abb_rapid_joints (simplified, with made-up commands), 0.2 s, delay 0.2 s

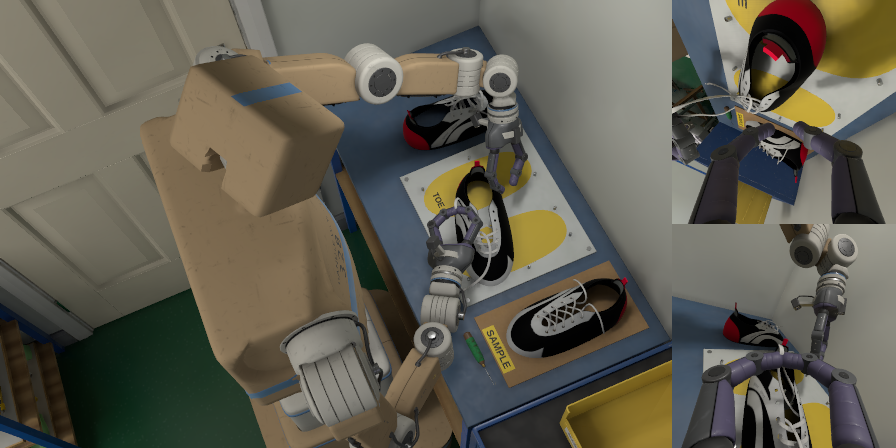R joints 2 10 -41 88 -15 6 73, 372 59 156, 55 83 -8, 78 -48 39, 0, tips 0 -8 130, 0 4 131. L joints 60 -6 27 12 -36 -80 -129, 490 80 124, -16 -54 -82, 90 27 -35, 21, tips 0 19 146, 0 -18 146. Torso joints 620. Base. Camera 51 -580 1660, 5 43 -90, 92 -37 -12
T_ROB_R: MoveAbsJ [1.8,10.3,-41.2,87.5,-15.4,5.6,72.9], v10, fine, tool0;
T_ROB_R: g_MoveTo 0.0;
T_ROB_R: Set_thumb [0.0,-8.0,130.5];
T_ROB_R: Set_index [0.0,3.5,131.4];
T_ROB_L: MoveAbsJ [60.3,-6.1,26.8,11.6,-36.4,-80.2,-128.5], v10, fine, tool0;
T_ROB_L: g_MoveTo 20.6;
T_ROB_L: Set_thumb [0.0,18.9,145.8];
T_ROB_L: Set_index [0.0,-18.3,146.3];
Set_torso [619.7];
Set_base [0.0,0.0,0.0];

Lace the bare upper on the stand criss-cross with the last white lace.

T_ROB_R: MoveAbsJ [4.2,10.2,-44.8,80.8,-15.6,11.4,65.6], v150, fine, tool0;
T_ROB_R: Set_thumb [0.0,-2.0,126.9];
T_ROB_R: Set_index [0.0,-6.4,125.1];
T_ROB_L: MoveAbsJ [60.3,-6.1,26.8,11.6,-36.3,-80.3,-128.6], v10, fine, tool0;
T_ROB_L: g_MoveTo 20.5;
T_ROB_L: Set_thumb [0.0,18.8,145.8];
T_ROB_L: Set_index [0.0,-18.2,146.4];
